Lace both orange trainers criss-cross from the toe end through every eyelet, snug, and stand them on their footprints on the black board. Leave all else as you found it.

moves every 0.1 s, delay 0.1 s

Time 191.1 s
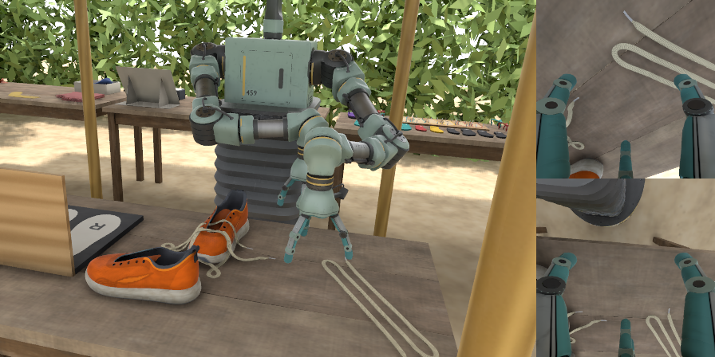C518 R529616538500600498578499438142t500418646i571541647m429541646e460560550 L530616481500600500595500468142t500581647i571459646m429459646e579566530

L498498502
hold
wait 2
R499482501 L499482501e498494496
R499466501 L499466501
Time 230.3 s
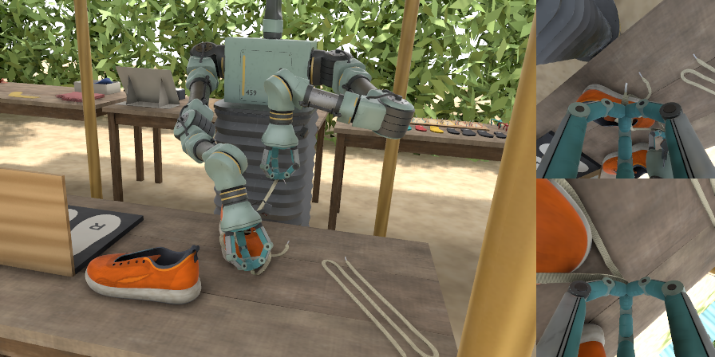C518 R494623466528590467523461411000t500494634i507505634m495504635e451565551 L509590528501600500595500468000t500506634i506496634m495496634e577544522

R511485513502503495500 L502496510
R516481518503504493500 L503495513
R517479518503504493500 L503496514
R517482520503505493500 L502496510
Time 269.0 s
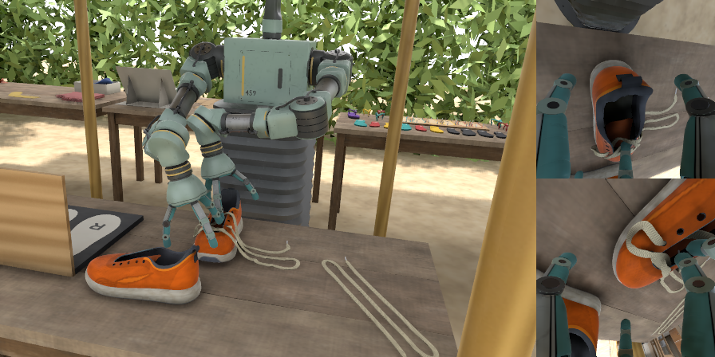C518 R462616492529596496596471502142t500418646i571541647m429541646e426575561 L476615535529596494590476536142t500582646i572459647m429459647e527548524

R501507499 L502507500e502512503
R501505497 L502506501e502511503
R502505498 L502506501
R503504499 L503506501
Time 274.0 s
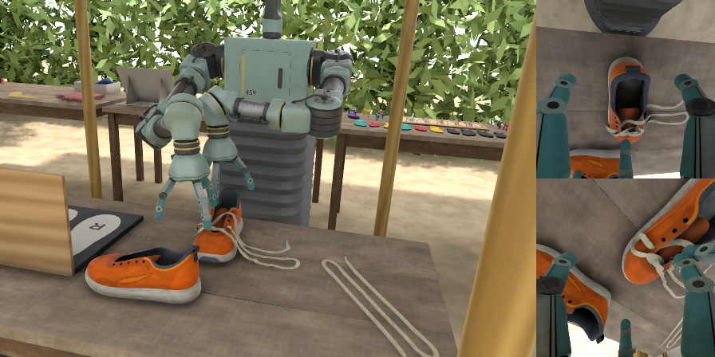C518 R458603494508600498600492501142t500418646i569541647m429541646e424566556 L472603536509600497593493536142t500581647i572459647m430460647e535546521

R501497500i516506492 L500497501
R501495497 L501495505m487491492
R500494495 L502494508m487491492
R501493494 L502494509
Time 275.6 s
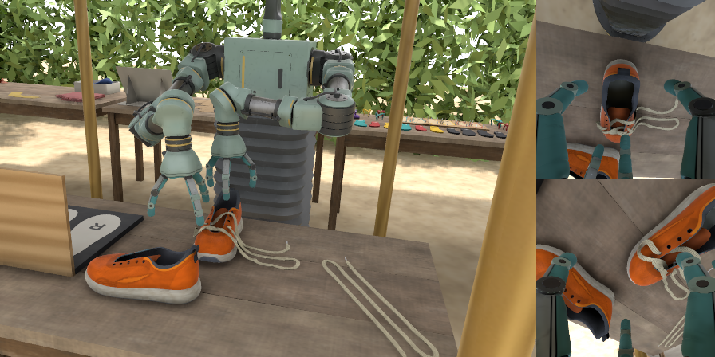C518 R453601495509600498600491505142t500418646i572542646m429541646e419564556 L477601536504600499588497547114t500567647i556468647m444467647e542544520

R484497515499497500500 L518496492502487504500t500494500i490506500m510506500
R484497515499497500500 L518496492503488504500t500492500i490506500m510506500
R484498516499497500500 L518496492503488504500t500491500i490506499m510506499
R484498516499497500500 L518496491503487504500t500491500i490506495m510506495e528505502
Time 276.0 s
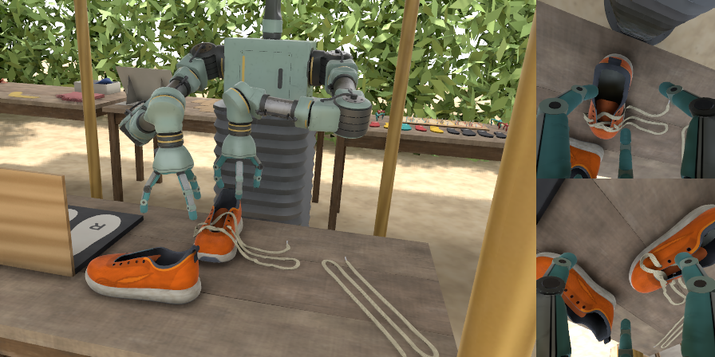C518 R447601500509600497599491508142t500418646i571541646m429541646e411565560 L483600533499600503580499560090t500559647i543475647m457475647e551544519

R485498516499497500500 L518496491503487504500t500491500i490506491m510506491e527506503
R486497516499497500500 L518497491503487503500t500491500i488507488m512507488e526507504
R487497517499497500500 L517496490503488503500t500490497i490506491m510506491
R487497518499497500500 L517497490503488503500t500488492i491505495m509505495
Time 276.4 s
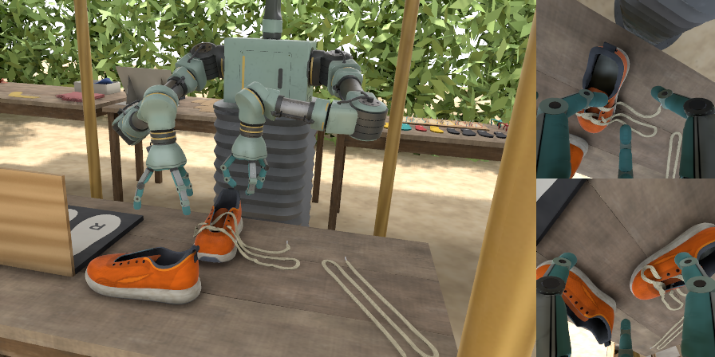C518 R442601505509599496599491512142t500418646i571541646m429541646e405566565 L489599529494600506570500571059t500547647i529484636m471483636e561546519

R488498519499497499500 L516497490504487504500t500489489i492505498m508505498
R488499519499497499500 L516498490504487504500t500488489i489506499m511507499
R490499520499497500500 L516498489504487503500t500490493i490505499m510505499
R491499520499497500500 L516498487504488503500t500492497i495503500m505502500
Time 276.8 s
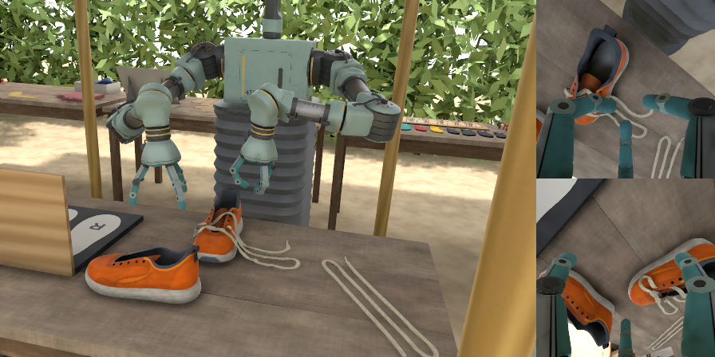C518 R438601512510599495598490516142t500418646i571541646m429541646e398567570 L494598526489599509559499581032t500531634i518490633m482490633e569547521

R494499521499497500500e489505513 L515498487504488503500t500494499i497502500m503502500
R495499522500497500500e490506513 L514499486504488503500t500495500
R498500522500497500500e491506512 L512500486505487503500t500496500m501501500
R500500522499497500500 L510502485505487503500t500493500
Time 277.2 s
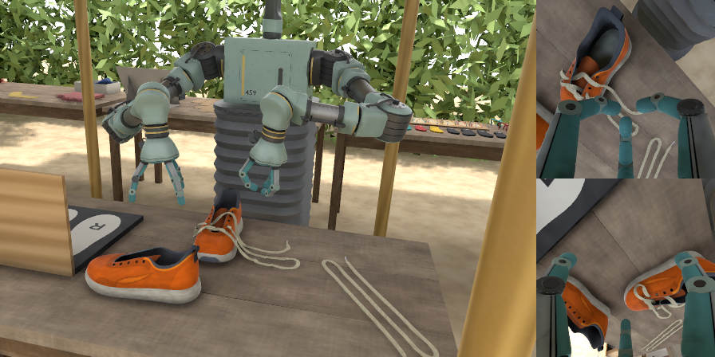C518 R436601518510599494598491519142t500418646i571541646m429541646e394568575 L498598521484598512547497588020t500523633i514492633m487492633e577547522

R504500522499497500500 L508503484505487503500
R507500522499497500500 L504504483505488502500t500494500
R509500520499497500500 L500506483505488502500t500499500i498501499m502501499
R511501519499497500500 L496508484505488502500t500498498i495503497m505503497
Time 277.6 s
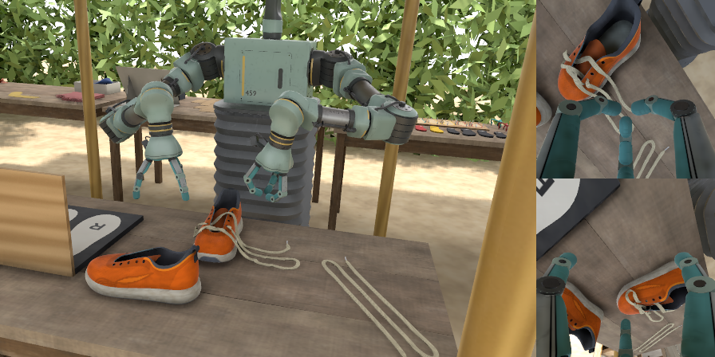C518 R437601525511599493597491523142t500418646i571541646m429541646e390569579 L500599515479597516533492594015t500516633i513492633m487493633e581548524

R512502518499497500500 L493508486505488503500t500499500i500499500m500499500
R514502517499496499500 L491508488505488502500i502499501m499499501
R516502516 L489508490505488502500
R517501515499497500500e507507500 L487508491506488502500
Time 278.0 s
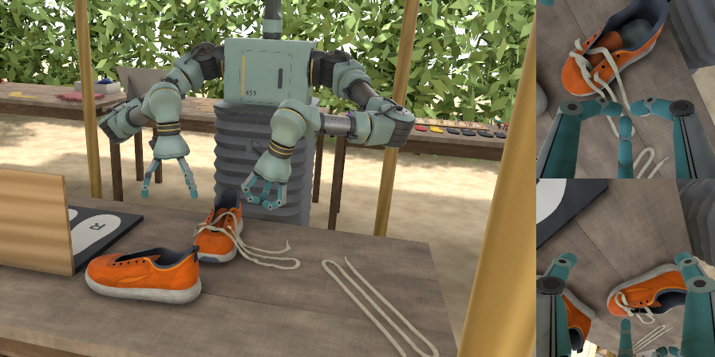C518 R441602531511599492596491527142t500418646i571541646m429541646e389570581 L498602510474595518520487597013t500515632i512493632m488493632e579551524

R518501514499497500500 L486508492506488502500m499500500
R518501513499497500500 L486508492506488502500
R518502512499497500500 L485508493506488502500
R518502512499497500500 L485508494506488502500
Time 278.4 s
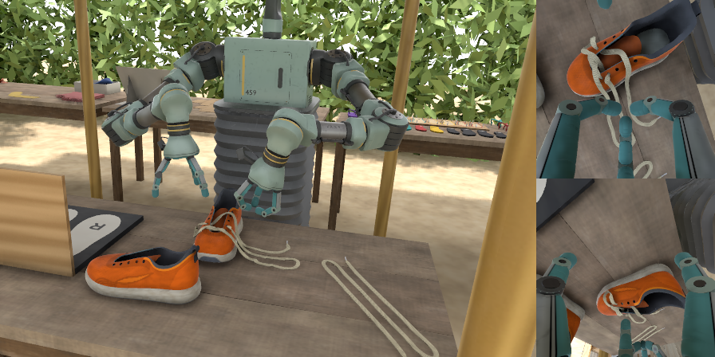C518 R447603535512599491595492530142t500418646i571541646m429541646e391572581 L493606507470593522507479598014t500515633i513493633m487493632e575553524

R519502511499497500500 L485507494507488502500e484511500
R520501511499497500500 L485507495507489502500
R520501510499497500500 L484508495507489501500
R519503509499497500500 L485507496506489501500
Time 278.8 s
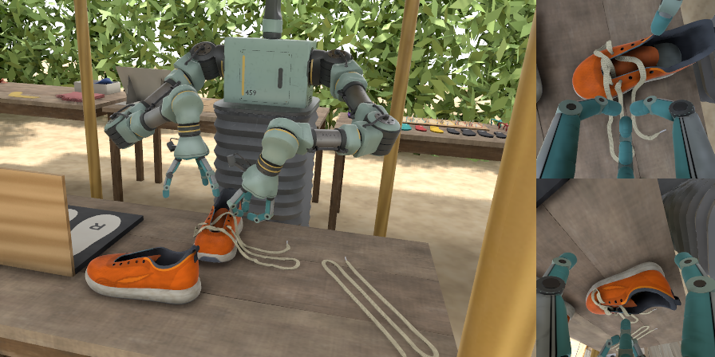C518 R454604538512599491594492533142t500418646i571541646m429541646e393573580 L487609505465590525494471596014t500515633i513493633m487493632e571556524

R513516507e514521506 L489505498504492501500
R507530504e517534518
R502537503
R500535501 L500498501
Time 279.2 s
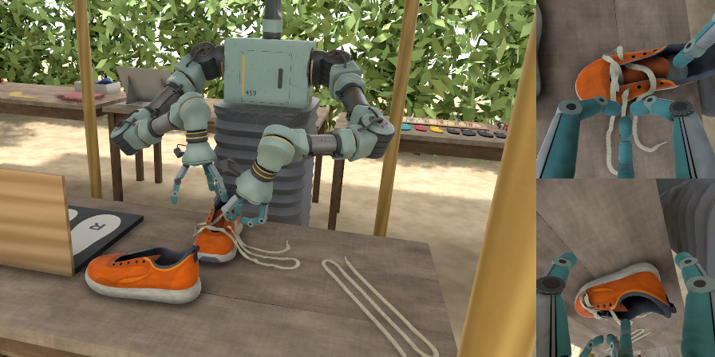C518 R458610540512599490593492535142t500418646i571541646m429541646e397579581 L484611504462589526486467593014t500515633i513493633m487493632e567558524

R500531501 L500498501500500500500
R500529501
R501522501e515522517
R500515501
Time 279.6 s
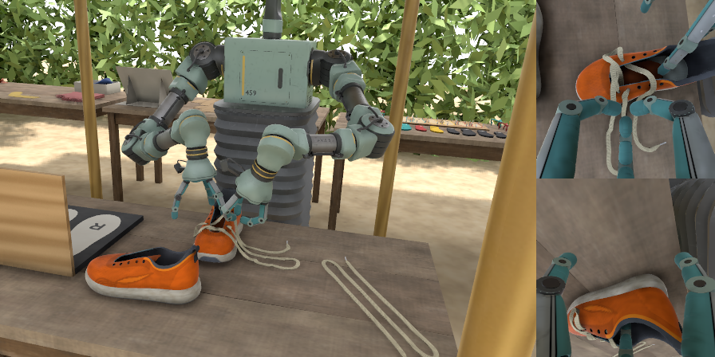C518 R458621540512599490593492536142t500418646i571541646m429542646e402589589 L484610504462589526486467593014t500515633i513493633m487493632e567558524

hold
R500503500m500499501
hold
R501500501500500500500m500498501
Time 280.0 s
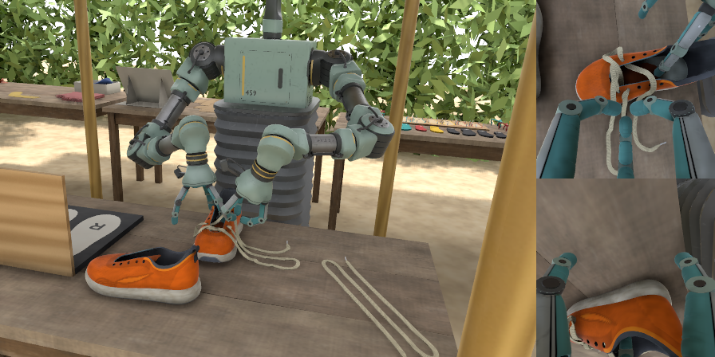C518 R458624540512599490593492536142t500418646i571541646m429542646e405593592 L484610504462589526486467593014t500515633i513493633m487493632e567558524

hold
Rm500498500
hold
R500499500
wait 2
L500499500
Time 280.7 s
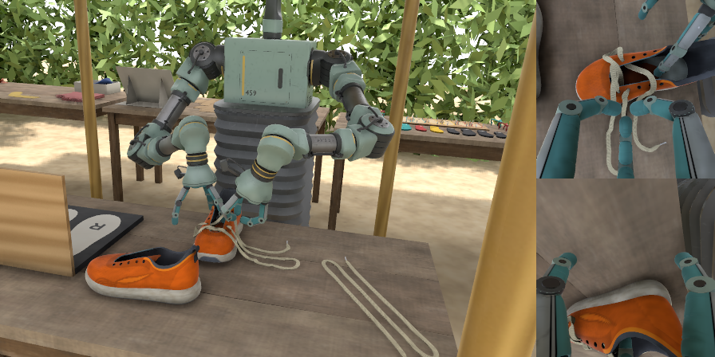C518 R458625540512599490593492536142t500418646i571541646m429541647e405593592 L484610504462589526486467593014t500515633i513493633m487493632e567558524

hold
hold
L500498501
hold
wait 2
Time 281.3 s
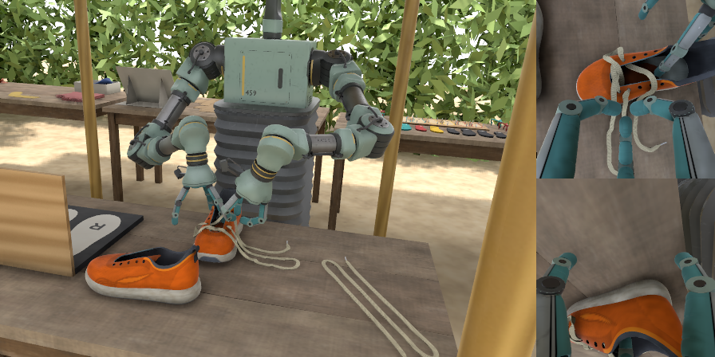C518 R458625540512599490593492536142t500418646i571541646m429541647e405593592 L483610504462589526486467593014t500515633i513493633m487493632e567558524

R500500501
R500501501
hold
R500501501
R500501501
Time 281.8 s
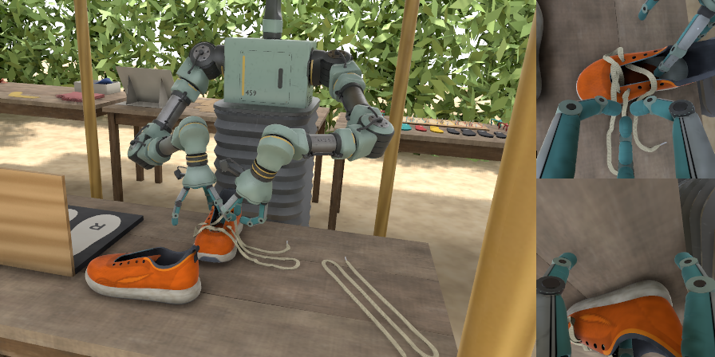C518 R458625540512599490593492536142t500418646i571541646m429541647e405593593 L483610504462589526486467593014t500515633i513493633m487493632e567558524

R500502501
hold
hold
hold
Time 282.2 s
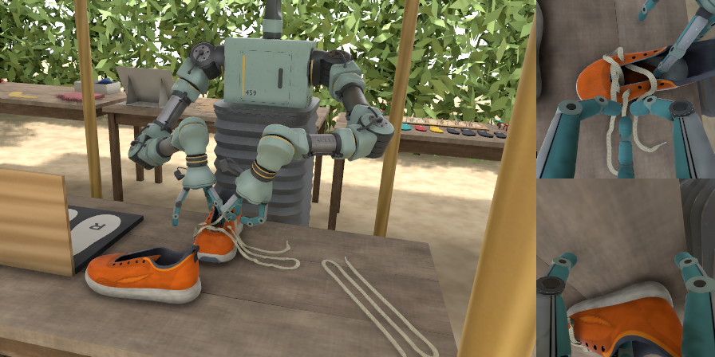C518 R458626540513599490593492536142t500418646i571541646m429541646e406594593 L484610504462589526486467593014t500515633i513493633m487493632e567558524

L498505503
Rm500498501 L495511506
L493517508501500500500
L492517508
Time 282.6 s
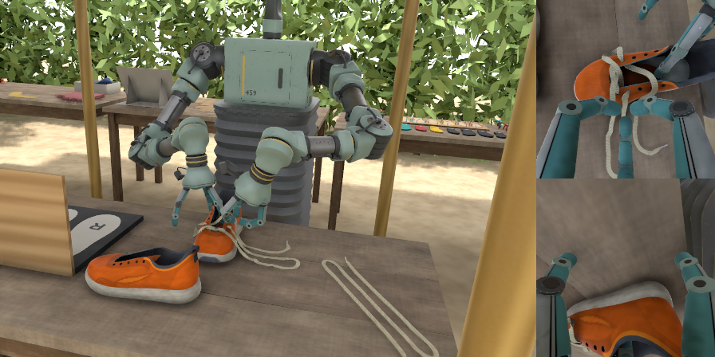C518 R458626540513599490593492536142t500418646i571541646m428542646e406594593 L483613505462589526486467593014t500515633i513493633m487493632e566559524

Rm501497500 L494514506
L495511505
L497508504
L497506503
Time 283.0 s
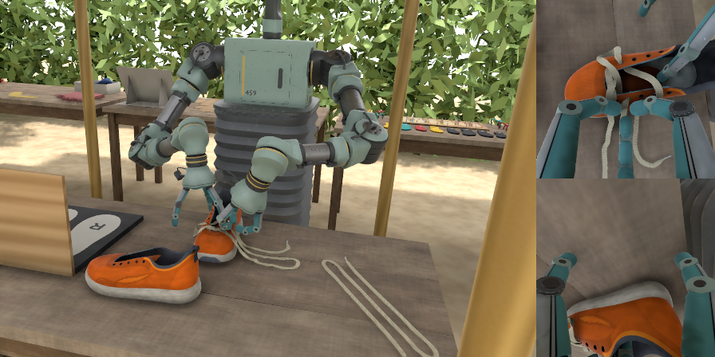C518 R458626540513599490593492536142t500418646i571541646m429541646e406594593 L480618506462588527486466593014t500515633i513493633m487493632e564562525

Rm501497501 L498504503
hold
Rm501497502
hold
hold
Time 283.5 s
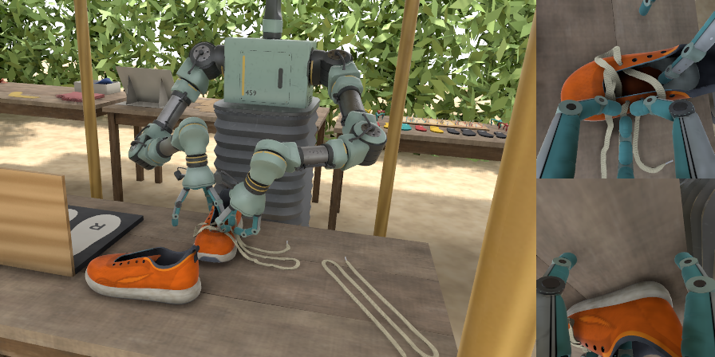C518 R458626540513599490593492536142t500418646i571541646m428541647e406594593 L480619507462588527486466593014t500515632i513492633m487493632e564563526

Lt500495500i496502500m504502500
hold
Rm502497501 Lt500495500i496503500m504502500
Lt500495500i496503500m504502500
Lt500495500i496502500m504502500
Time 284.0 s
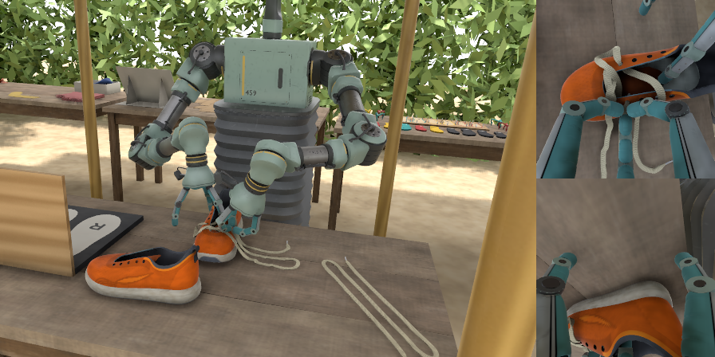C518 R458626540513599490593492536142t500418646i571541646m429541647e406594593 L480619507462588527486466593006t500510632i510494633m490495633e564563526

Lt500495500i496502500m504503500
Lt500494500i495503500m505503500
Lt500499499m505503499
Lt500496497i496503497m504503497
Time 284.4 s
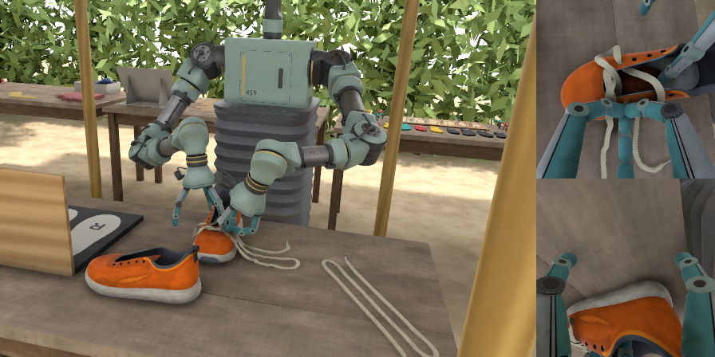C518 R458625540513599490593492536142t500418646i571541646m429541647e406594593 L480619507462588527486466593000t500506635i507495634m493496635e564563526

Lt500493495i493505494m507504494
Rm502498501 Li492505494m508505494
L499499501
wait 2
L500497501
L501495500
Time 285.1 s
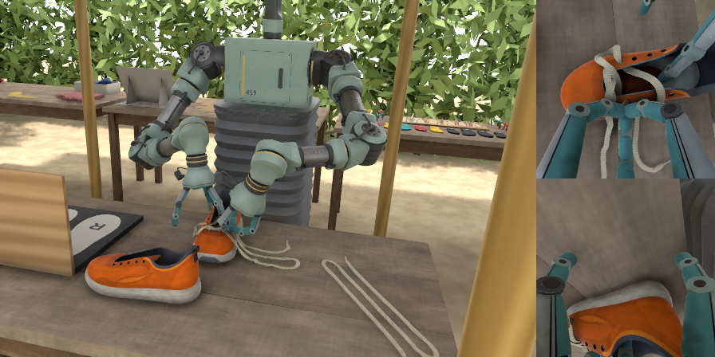C518 R458625540513599490593492536142t500418646i571541646m429541647e406594593 L480619507462588527486466593000t500506634i506495634m494497634e564563526

L501493499
L502492499
L503492499
L503492499
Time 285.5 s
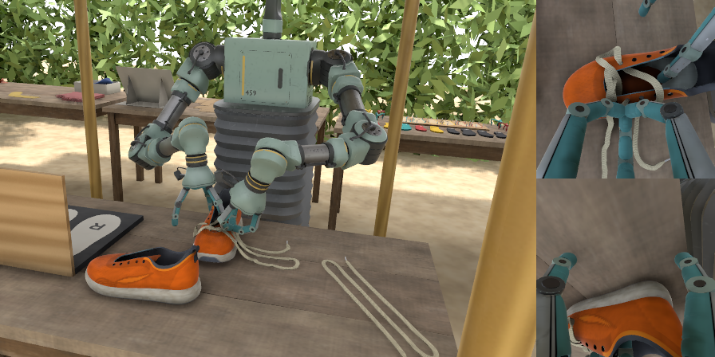C518 R458626540513599490593492536142t500418646i571541646m429541647e406594593 L480618507462588527486466593000t500506634i506495634m494497634e564562526

L502492499501500501500
L500492500501500503500
L500492500502499504500
L499492501502499504500
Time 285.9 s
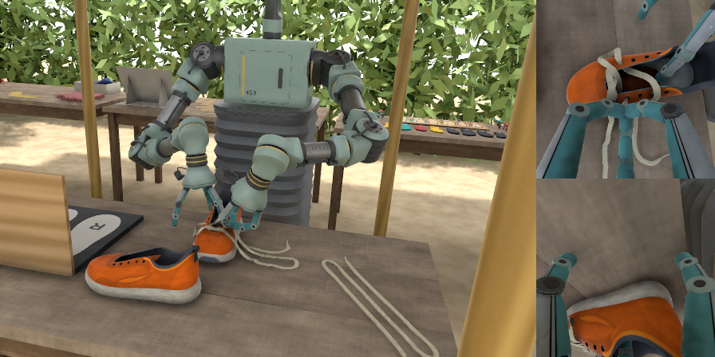C518 R458626540513599490593492536142t500418646i571541646m429541647e406594593 L481616506461588528486465593000t500506634i506495634m494497634e565561525

L499492501503500504500
L499492502
Rm501498500 L499492501502500504500
L499492501502500504500
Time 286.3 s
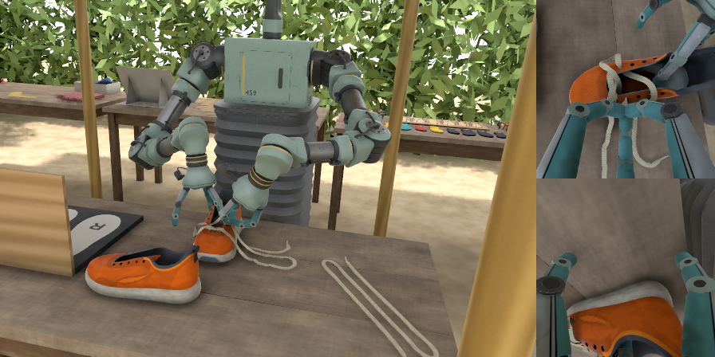C518 R458626540513599490593492536142t500418646i571541646m429541647e406594593 L480613506457585530488462592000t500506634i506495634m494497634e566561525

L500494501
Rm502498501
hold
Rm502498502
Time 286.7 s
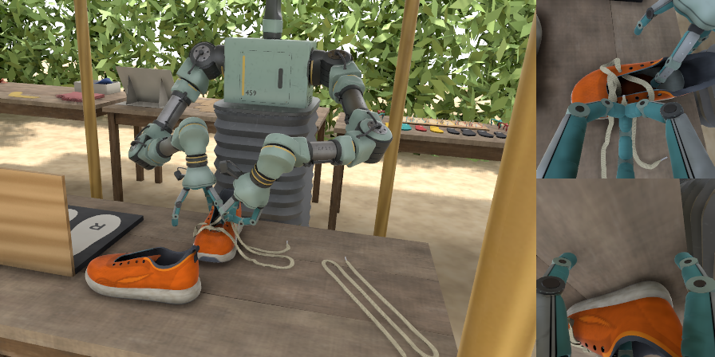C518 R458626540513599490593492536142t500418646i571541646m429541646e406594593 L480611506454583531489460591000t500506634i506495634m494497634e567561525

hold
L500497501
L500492501
R500499501 L501486499
R500493501 L507489487498499503500
R500486501 L513496473496498506500
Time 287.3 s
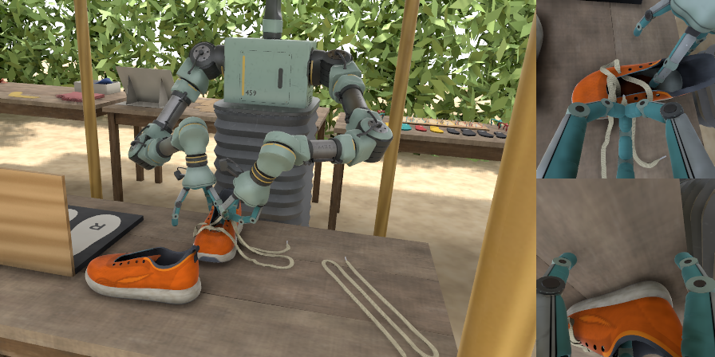C518 R458626540513599490593492536142t500418646i571541646m429541647e406594593 L480610506454583532489460591000t500506634i506495634m494497634e567560525

R500480500m502498501 L518504463495497509500
R501476500 L519507461495497510500
R501468501m502498501e488474477 L515513469
R500459501e485466472 L510519479
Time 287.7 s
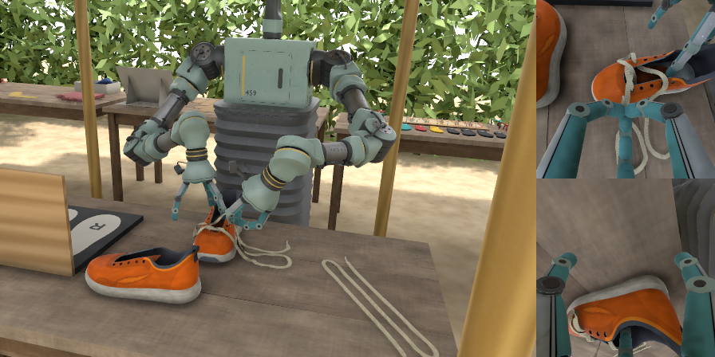C518 R458620540512599490593492536142t500418646i571541646m429541647e403589589 L484610495446580527490463592000t500506634i506495634m494497634e569561526

R500451501e483459468 L506524487
R501451504501501500500m500501500e484454467 L505525489
R511462518503511503500e491453465 L505526490
R521476532505520505500 L505524491
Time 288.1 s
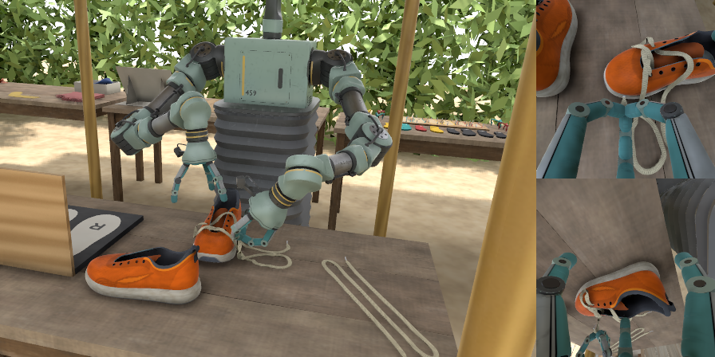C518 R458606540512599490593492535142t500418646i571541646m430539648e397577579 L487617488444579525490463593000t500506634i506495634m494497634e567564527

R519489531505520505500m499501499 L505519493
R511495519 L505513495
L504509497
L504508498
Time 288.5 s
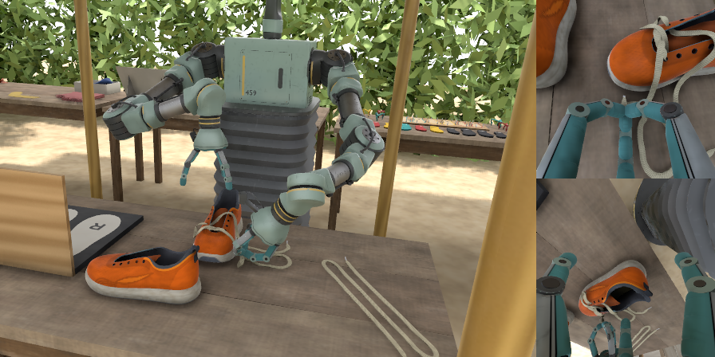C518 R463600549505600493599496516142t500418646i571541646m429541647e396564570 L489625485444579525490463593000t500506634i506495634m494497634e562567528

R500499501 L504507497498500496500
L505506496496500493500
L506504496495500490500
L506504495495500489500
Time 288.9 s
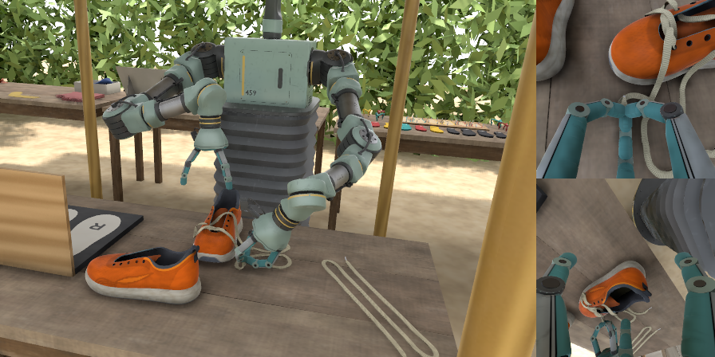C518 R464600549506600493599495516142t500418646i571541646m429541646e396564569 L490628484446581524489465593000t500506634i506495634m494497634e561567527

L507504495494500486500
L507504494493500484500
L508504495492500482500
L508504494492500481500
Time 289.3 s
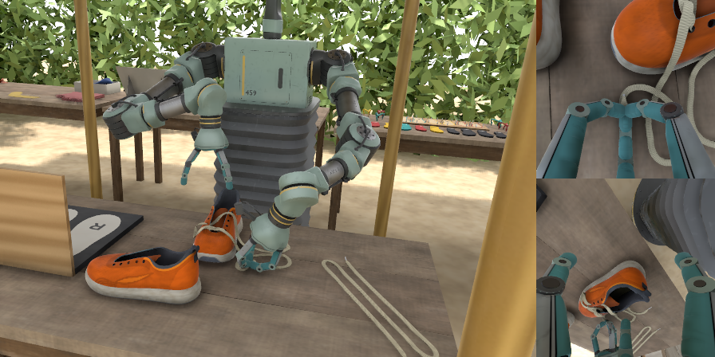C518 R464600549506600493599495516142t500418646i571541646m429541646e396564569 L493630481459589518485474595000t500506634i506495634m494497634e559564526

L508504494492500480500
L507503494492500480500
L507502494492500481500
L507502494492500481500
